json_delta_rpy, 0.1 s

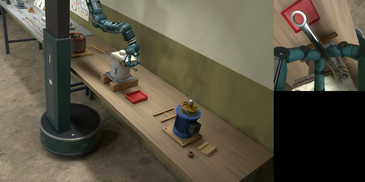R 144 -524 226, -3 1 -100, -53 85 3, 7, tips 0 -7 137, 18 11 137, -6 4 137. Base. Camera -893 -1738 986, 59 63 -51, 78 -62 13

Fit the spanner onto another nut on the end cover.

{"arm": {"position": {"x": -5.8, "y": -0.2, "z": -1.0}, "rotation": {"roll": 0.0, "pitch": 0.3, "yaw": -3.6}, "grip": 0.00}}
